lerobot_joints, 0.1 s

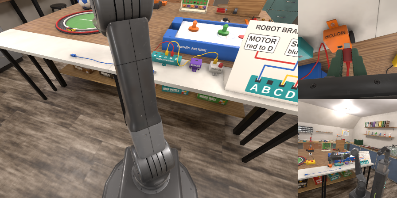R joints -26 27 78 -27 52 65, 646 135 98, 52 -14 -84, 41 91 10, 16. Torso joints 138. Base. Camera -91 4 457, 66 3 -75, 4 -100 0
{"j1.pos": -26.2, "j2.pos": 27.2, "j3.pos": 78.5, "j4.pos": -27.1, "j5.pos": 51.6, "j6.pos": 64.8, "grip.pos": 14, "t1.pos": 137.6, "forward.pos": 0.0, "left.pos": 0.0, "turn_left.pos": 0.0}

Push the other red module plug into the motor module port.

{"j1.pos": -23.8, "j2.pos": 28.1, "j3.pos": 81.1, "j4.pos": -34.7, "j5.pos": 45.4, "j6.pos": 62.6, "grip.pos": 0, "t1.pos": 137.6, "forward.pos": 0.0, "left.pos": 0.1, "turn_left.pos": 0.0}
